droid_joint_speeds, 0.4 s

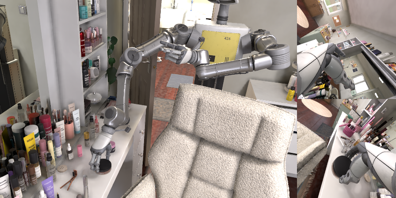R joints 62 53 -107 57 50 -22 84, 760 -509 92, 2 0 -100, 93 -36 2, 73, tips 11 6 134, 26 95 136, 7 95 135, -11 47 60. L joints 92 20 -91 97 -29 -57 -132, 561 -291 625, 10 -93 34, -100 -8 6, 69, tips 9 7 133, 16 -109 135, 7 -47 80, -10 -43 71. Torso joints 825. Camera 1656 -189 921, -88 -12 -45, -16 98 6

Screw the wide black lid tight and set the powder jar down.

[-0.17, -0.28, -0.01, -0.46, 0.13, 0.19, -0.13, 0.44, 0.000, 0.000, 0.000, 0.000, 0.000, 0.000, 0.000, 0.000, 0.000, 0.000, 0.000, 0.000, 0.00, 0.00, 0.00, 0.00, 0.00, 0.00, 0.00, 0.33, 0.000, 0.000, 0.000, 0.000, 0.000, 0.000, 0.000, 0.000, 0.000, 0.000, 0.000, 0.000, 0.000]
